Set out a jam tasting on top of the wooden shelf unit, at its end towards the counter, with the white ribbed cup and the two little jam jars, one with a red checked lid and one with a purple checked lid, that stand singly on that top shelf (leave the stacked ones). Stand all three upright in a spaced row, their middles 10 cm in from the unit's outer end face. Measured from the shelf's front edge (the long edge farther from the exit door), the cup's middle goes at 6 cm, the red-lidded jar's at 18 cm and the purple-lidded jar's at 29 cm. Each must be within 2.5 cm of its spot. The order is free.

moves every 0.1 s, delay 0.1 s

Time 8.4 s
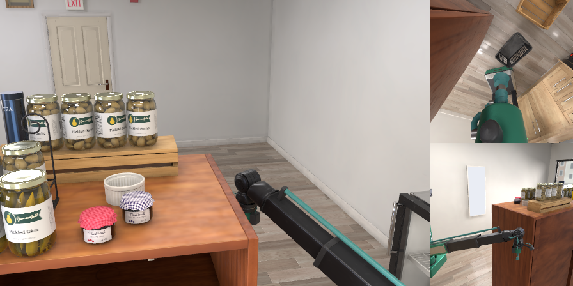C517 R525668536500600500556500583040e541628519

hold
R500498500
R500494500e500494500
R500489500e500489500
R500484500e500484500
R500480500e500480500
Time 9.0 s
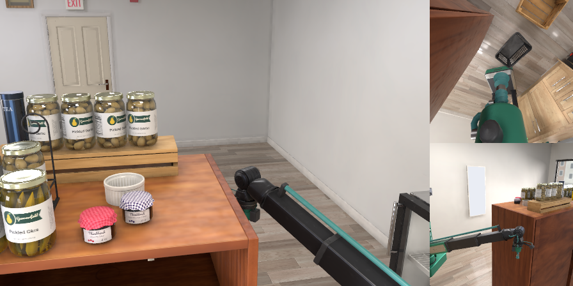C517 R525663536500600500556500583040e541624519

R500475500e500475500
R500472500e500472500
R500473500e500473500
R500475500e500475500
R500477500e500477500
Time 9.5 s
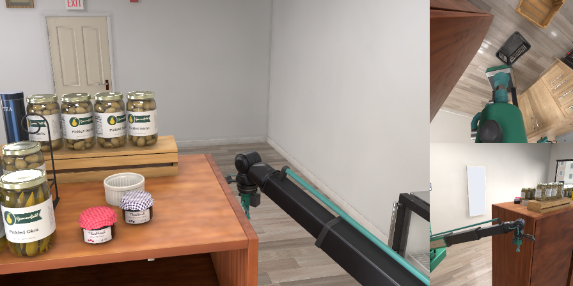C517 R525651536500600500556500583040e541613519

R500477500e500477500
R500477500e500477500
R500477500e500477500
R500479500e500479500
R500479500e500479500
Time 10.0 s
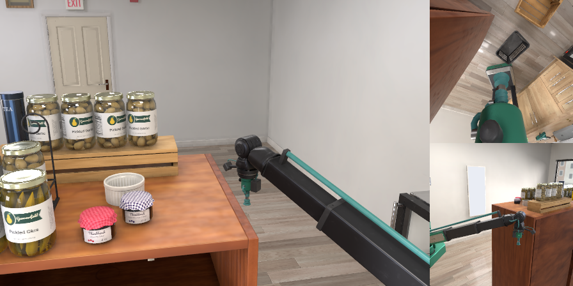C517 R525638536500600500556500583040e541600519

R500478500e500478500
R500478500e500478500
R500478500e500478500
R500476500e500476500
R501478500e500478500
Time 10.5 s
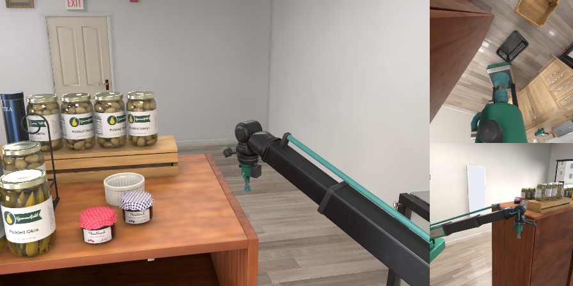C517 R525625536500600500556500583040e541585519

R500478500e500478500
R500479500e500479500
R500483500e500482500
R500489500e500489500
hold
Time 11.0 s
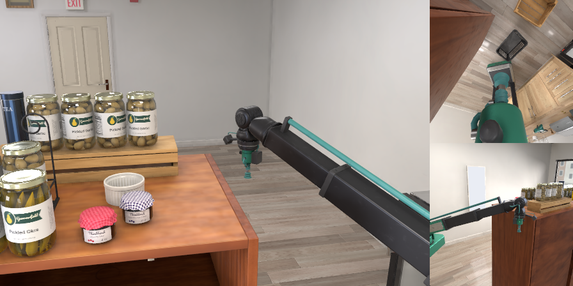C517 R525616536500600500556500583040e541577519

R500498500
hold
hold
hold
R497494495501498501500
R493487489503495502500
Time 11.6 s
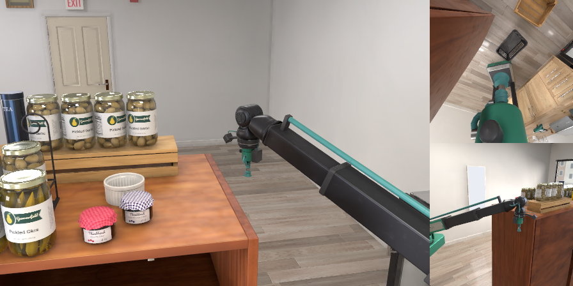C517 R525615536500600500556500583040e541575518

R489478481503491503500
R485472475503488503500
R480465468504485503500
R477461462505483503500
R474461456504482503500
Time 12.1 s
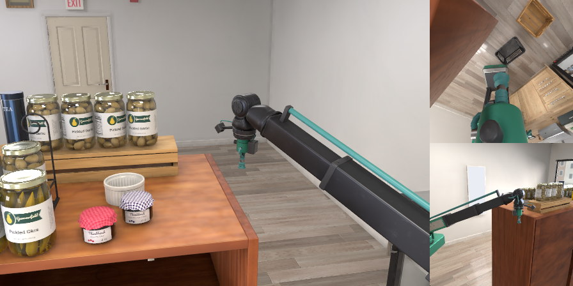C517 R519602525495600505540497591040e537565507

R472464454504482503500
R471469454504482502500
R471472452503482502500
R470475451502482501500
R469478449501481500500
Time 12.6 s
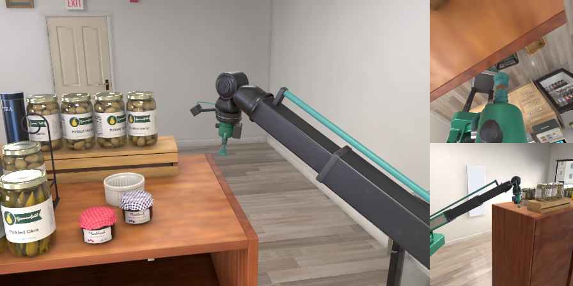C517 R504584501487599510508491599040e527549483

R469482448501482499500
R467484446501481498500
R467488447501482498500
R467490447500482498500
R468493447500482497500
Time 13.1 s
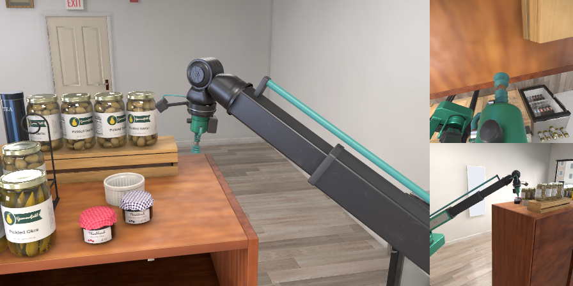C517 R486574472487599508473489596040e512540458

R468495445500482497500
R468498446499482497500
R468500449499482497500
R471501454500484498500
R476501460500487499500
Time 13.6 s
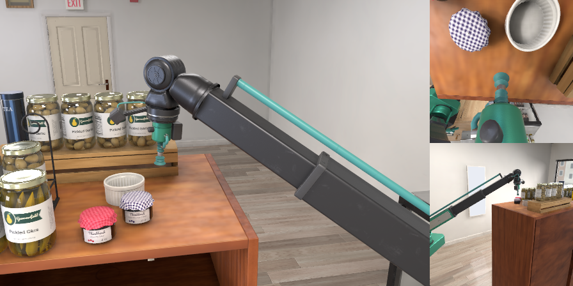C517 R467572441491600503440492580040e491537430

R483500471500490499500
R489500481500493500500
R494500491
R498500497
hold
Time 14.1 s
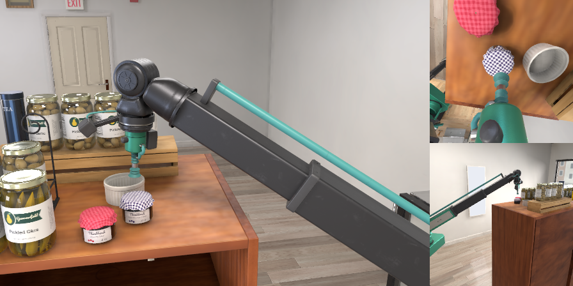C517 R460573429491600503430492571040e485537422

hold
R501505500500500499500
R501512500
R501519500499500498500
R501522500499500498460
R501519500500500498500
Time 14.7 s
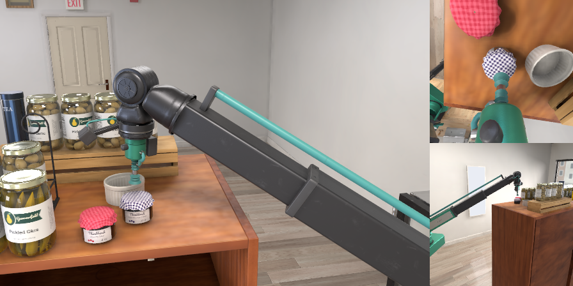C517 R461579429493600502430494571040e485544422

R500514500
R500509500500500499500
R500506500
R501504500
hold
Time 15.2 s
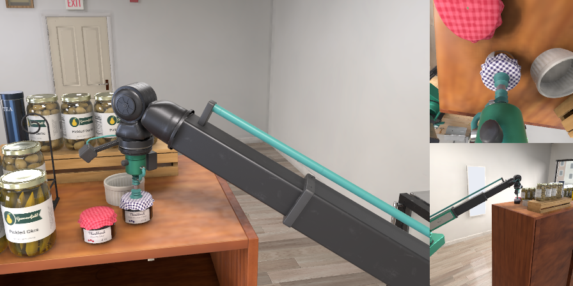C517 R461584429495600502430495571000e484548422

hold
R501496501
R502488502500500501500
R506481509500500502500
R513480517501500503500
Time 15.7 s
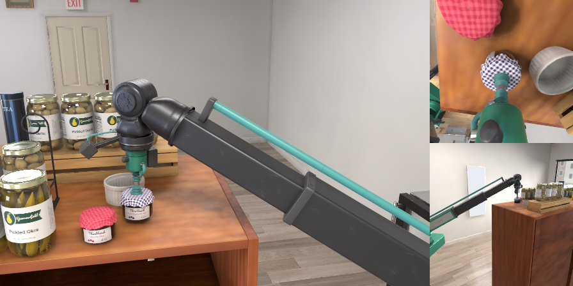C517 R462580430494600502430494571000e486544424

R519486528
R524493536501500501500
R526497542
R526499546
R523499547501500500500
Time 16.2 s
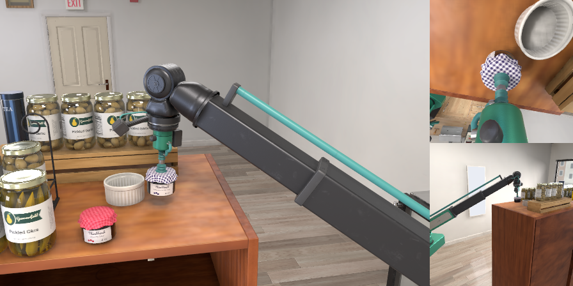C517 R474576450492600503430492571000e498541441

R519500548
R515501549
R512502546500500499500
R509508536500500498500
R506514525500500498500
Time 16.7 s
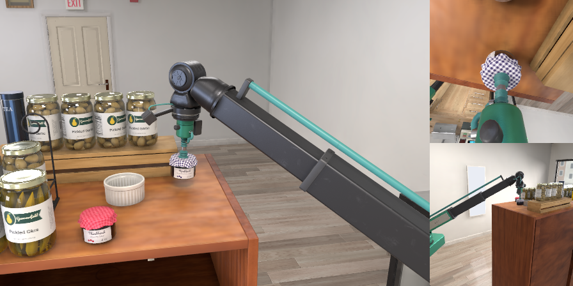C517 R482577472493600503430492571000e504541459

R503515513500500498500
R501513505
R500508500499500499500
R500504499499500500530
R500502499500500500500
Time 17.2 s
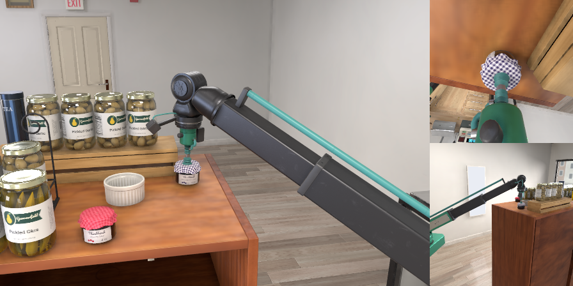C517 R483584477495600502430495571000e504547466

hold
hold
hold
hold
hold
R500500500
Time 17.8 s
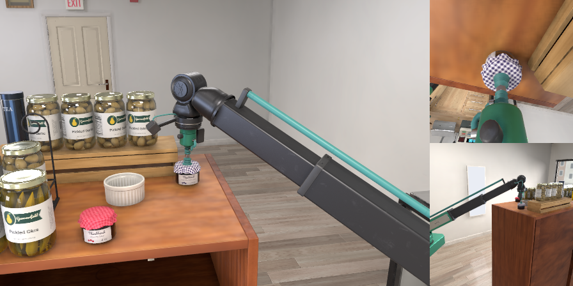C517 R483584477495600503430495571040e504548465

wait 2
R500492500500500501500
R499483498501500502500
R495478491501500502500
R490478482501500502500
R483485471
R479493461
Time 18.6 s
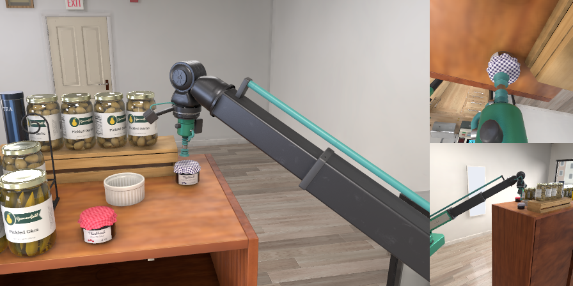C517 R481576473492600504430492571040e503540461

R476499455499500500500
R474500453
R474501453
R474501453499500500500
R474500453
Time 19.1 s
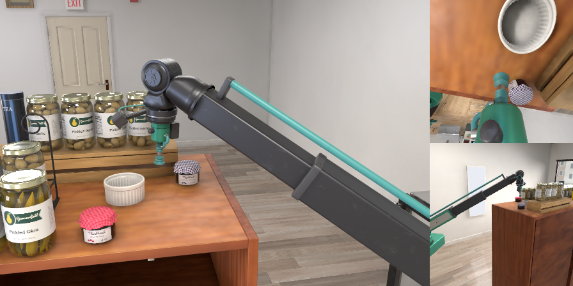C517 R466575448492600503430492571040e489539436

R474500453499500500500
R475501454
R475501455499500499500
R476500457
R478500460
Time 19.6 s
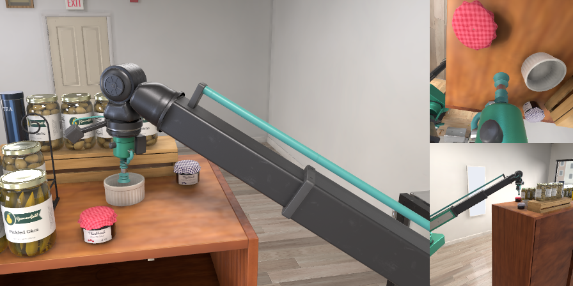C517 R453575423493600502430494571040e476539415

R484501470499500500500
R489501480
R495500491
hold
hold
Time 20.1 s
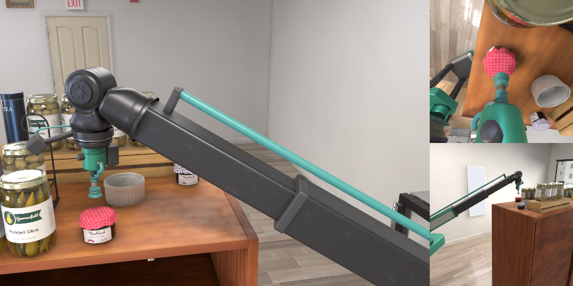C517 R446575411494600501430495571040e471539406

hold
R500507500500500499500
R500514500500500498460
R500519500
R501518501499500498500
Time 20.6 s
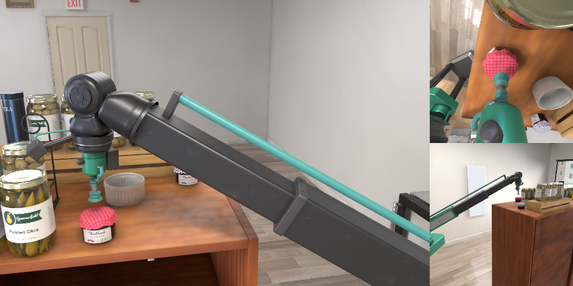C517 R446578411495600501430496571040e470542406

R501515501
R500510500
hold
hold
R501495501
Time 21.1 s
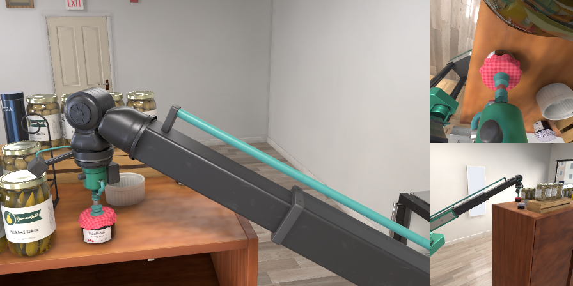C517 R446584411497600500430497571000e470547407

R503487502501500501500
R510481508501500502500
R518481516500500503500
R527487526500500503500
R534494532501500502500
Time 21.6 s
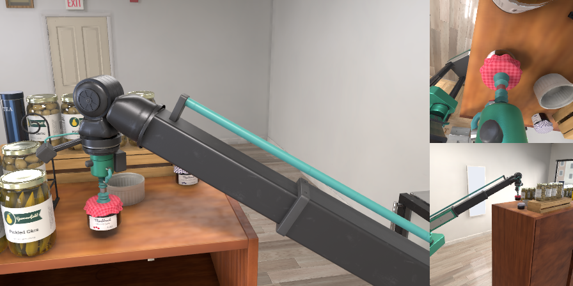C517 R450578414494600501430495571000e475542410

R538498535501500501500
R539499536501500501500
R540499538501500502500
R540499537502500502500
R539500536
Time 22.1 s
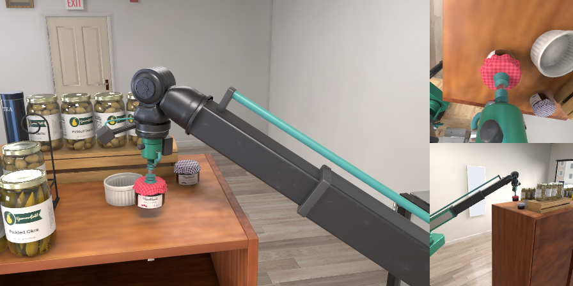C517 R472576435490599503430491571000e500541429

R536502533
R528508527
R521514519
R511516510500500499500
R504514504500500498500
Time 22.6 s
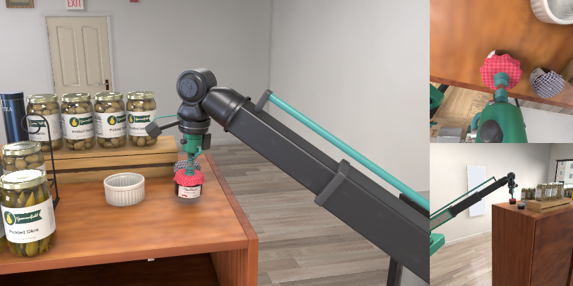C517 R488581449490599504430490571000e512547439

R500508501
R500504500500500500530
hold
hold
hold
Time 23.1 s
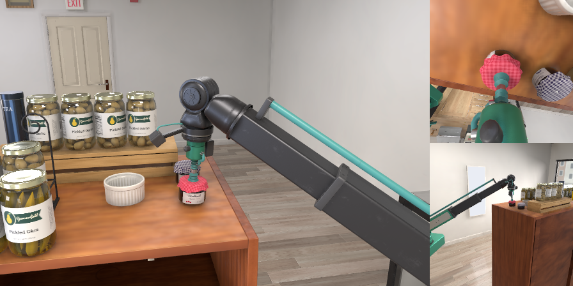C517 R488583450491600504430491571000e512548440

hold
hold
hold
hold
R499492500
R497484500501500501500
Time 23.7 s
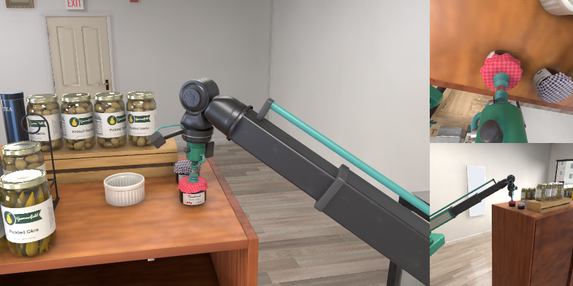C517 R488584450491600504430491571040e512549439

R491481501
R483484501500500501500
R472489503
R463494503499500499500
R454498504499500497500
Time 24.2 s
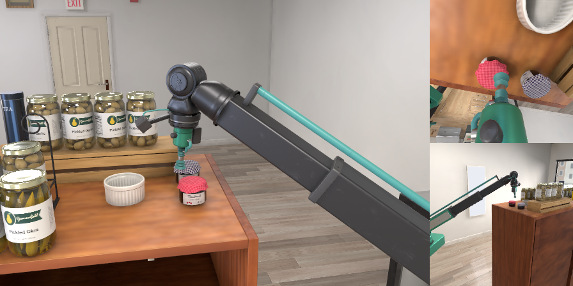C517 R479576450490599504430490571040e506541440

R449501504499500497500
R449501504499500497500
R455501504499500498500
R465501504499500499500
R477500502499500499500
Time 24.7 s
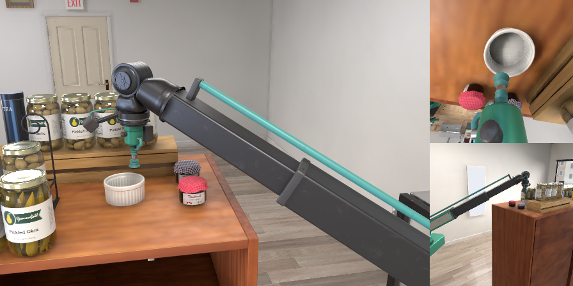C517 R454576452495600502430495571040e478540444

R488499501
R497500500
hold
hold
R500507500
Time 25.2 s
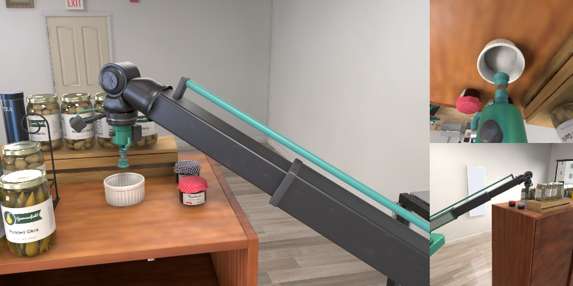C517 R449576453496600501430496571040e472540445

R500516500500500499500
R500526500500500498500
R500532500499500498460
R500530500499500498500
R501526501
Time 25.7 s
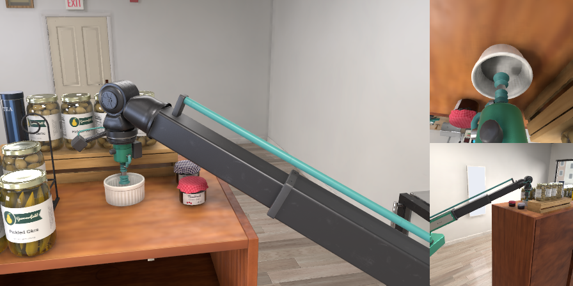C517 R449589453499600500430499571040e471552445

R500518501
R500510500
R500504500500500499500
hold
hold
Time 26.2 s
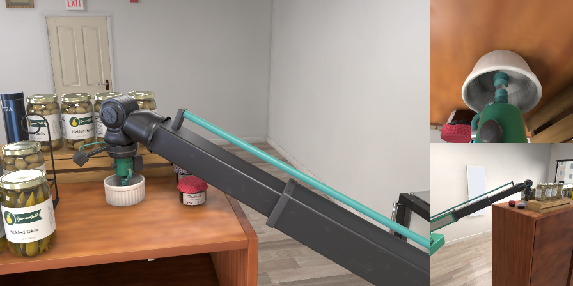C517 R449594453500600500430500571000e471556445

R500495500
R501486499500500501500
R504476495
R509471490500500502500
R516477483501500502500
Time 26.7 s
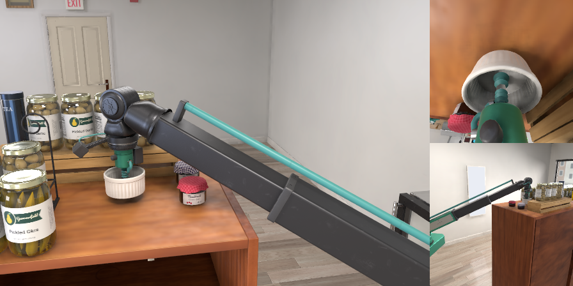C517 R450587452499600500430499571000e472551444

R522487476501500502500
R529494469501500502500
R535498465500500503500
R539500464500500503500
R542499466501500503500
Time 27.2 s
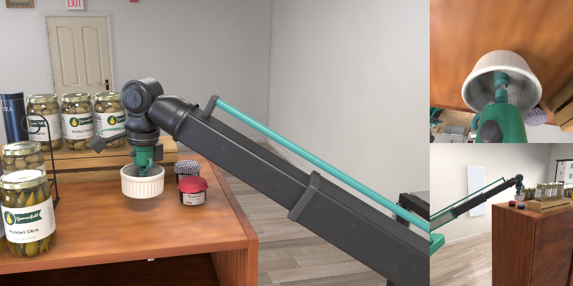C517 R465583436494600502430495571000e486546431

R543499471501500503500
R543500474500500503500
R539503479500500502500
R532508484
R522517489
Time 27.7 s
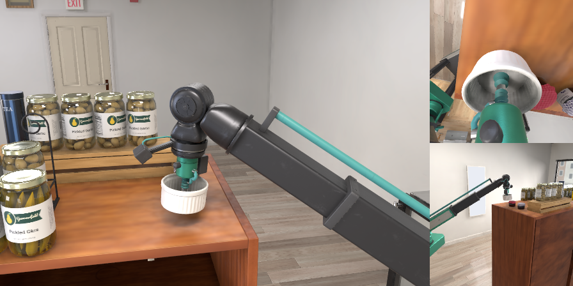C517 R488585422489599503430490571000e514550415

R513523493499500498500
R506522496
R502517499500500498500
R501509500
R500504500500500499530
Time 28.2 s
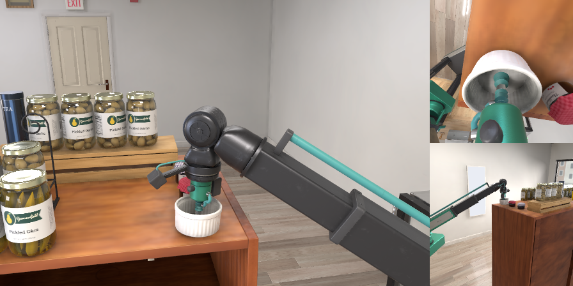C517 R492594420492600502430493571000e517558413

hold
hold
hold
hold
hold
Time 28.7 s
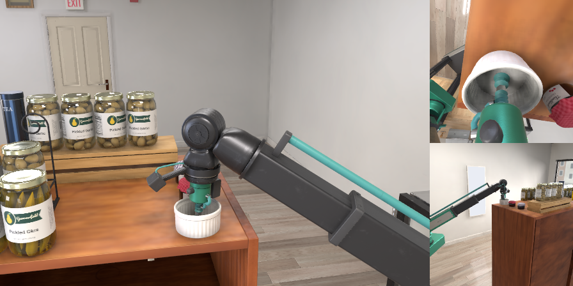C517 R492594420492600502430493571040e516559413

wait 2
R500492500500500501500
R500482500500500502500
R501470500501500504500
R501463501501500505500
R502462501501500505500
